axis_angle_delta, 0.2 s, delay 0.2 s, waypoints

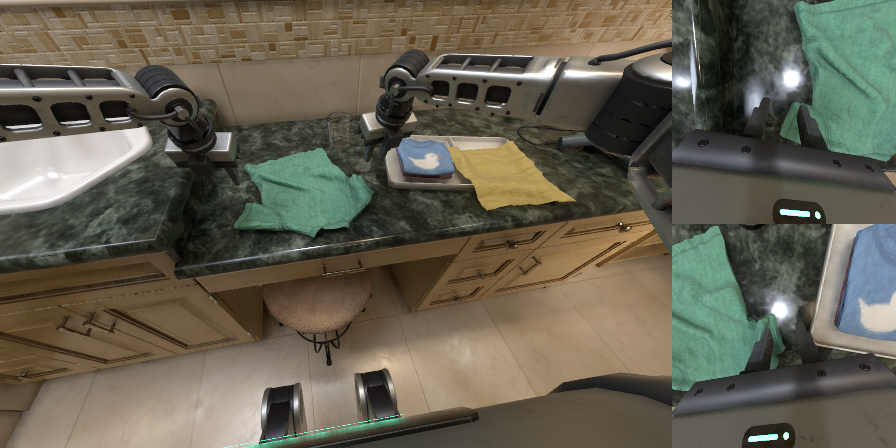R 607 -179 97, 35 5 -93, 19 -98 2, 33. L 559 179 95, 30 1 -95, -9 -100 -4, 39. Base. Head -8 50. Camera 116 -11 430, 64 -9 -77, -14 -99 0

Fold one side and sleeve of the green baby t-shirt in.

right position: -0.6 0.1 -1.4; rotation: -0.12 0.80 0.59 4.1; gripper: 3.1
left position: -1.5 -0.6 -1.4; rotation: 0.04 0.81 -0.58 6.1; gripper: 3.7
base: 0.0 0.0 0.0
head: -0.1 0.1
